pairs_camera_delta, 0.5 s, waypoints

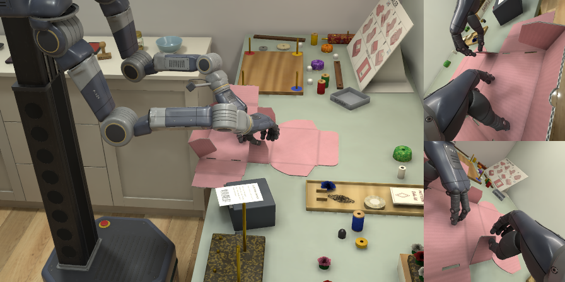R 148 0 1691, 25 68 69, 64 -65 41, 14, tips 16 40 120, 21 65 124, 4 72 124, -12 73 122, -27 75 110. L 64 -29 1831, 7 85 52, -62 -38 69, 96, tips 15 10 123, 24 -106 124, 7 -105 125, -10 -40 66, -22 -39 59. Base. Camera 978, -4 -84 -54

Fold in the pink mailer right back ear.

R: position x=+7 y=+18 z=+47 rotation rx=-3.4 ry=-1.6 rz=+2.8 grip=-8 thumb thumb_x=+1 thumb_y=+3 thumb_z=+0 index index_x=+0 index_y=-4 index_z=+0 middle middle_x=+0 middle_y=-6 middle_z=+0 ring ring_x=+0 ring_y=-8 ring_z=+0 little little_x=+0 little_y=-8 little_z=+0 | L: position x=-2 y=+8 z=+7 rotation rx=+0.7 ry=-0.6 rz=+1.0 thumb thumb_x=+0 thumb_y=+1 thumb_z=-1 index index_x=+0 index_y=+0 index_z=+0 middle middle_x=-1 middle_y=-6 middle_z=+0 ring ring_x=+0 ring_y=+0 ring_z=+0 little little_x=+0 little_y=+0 little_z=+0 | base forward=+0 left=+0 turn_left=+0.0
